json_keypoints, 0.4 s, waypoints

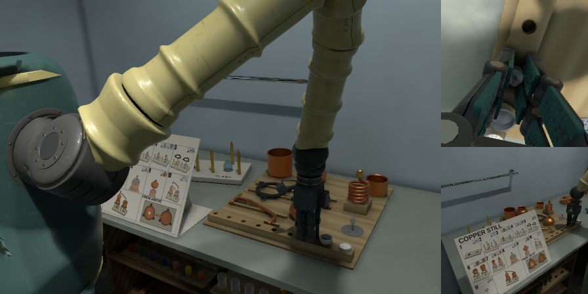R 571 -405 813, -1 1 -100, 100 5 -1, 13. Camera -267 -781 1397, 74 58 -34, 60 -80 -6
{"arm": {"points": [571.5, -405.8, 933.3, 554.2, -405.9, 813.4, 587.3, -404.1, 813.2]}}

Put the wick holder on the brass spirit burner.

{"arm": {"points": [579.9, -383.8, 972.4, 569.3, -383.6, 852.4, 589.2, -382.3, 852.3]}}
